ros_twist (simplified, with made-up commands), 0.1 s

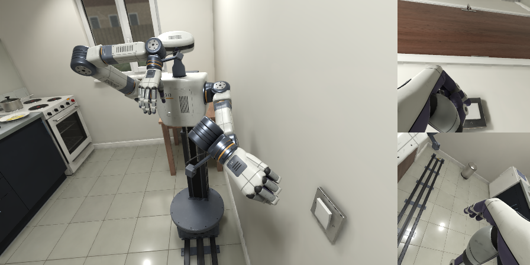R 382 5 1287, 0 0 -100, 100 0 0, 96, tips 15 -12 123, 21 106 124, 4 106 125, -13 107 122, -28 104 102. L 709 405 1178, -10 73 -68, -93 -30 -19, 0, tips 21 -44 80, 17 -48 125, 6 -43 75, -10 -40 66, -22 -39 60. Base. Camera 1036 323 1532, -85 -21 -47, -20 98 -7

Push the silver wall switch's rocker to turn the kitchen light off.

right_twist: {linear: {x: 0.000, y: 0.000, z: 0.000}, angular: {x: 0.00, y: 0.00, z: 0.00}}
right_gripper: {position: 0.096}
right_thumb: {thumb_x: 0.000, thumb_y: 0.000, thumb_z: 0.000}
right_index: {index_x: 0.000, index_y: 0.000, index_z: 0.000}
right_middle: {middle_x: 0.000, middle_y: 0.000, middle_z: 0.000}
right_ring: {ring_x: 0.000, ring_y: 0.000, ring_z: 0.000}
right_little: {little_x: 0.000, little_y: 0.000, little_z: 0.000}
left_twist: {linear: {x: 0.015, y: 0.067, z: -0.010}, angular: {x: 0.74, y: -0.02, z: 0.28}}
left_gripper: {position: 0.000}
left_thumb: {thumb_x: 0.000, thumb_y: 0.000, thumb_z: 0.000}
left_index: {index_x: 0.000, index_y: 0.000, index_z: 0.000}
left_middle: {middle_x: 0.000, middle_y: 0.000, middle_z: 0.000}
left_ring: {ring_x: 0.000, ring_y: 0.000, ring_z: 0.000}
left_little: {little_x: 0.000, little_y: 0.000, little_z: 0.000}
cmd_vel: {linear: {x: 0.000, y: 0.000}, angular: {z: 0.00}}
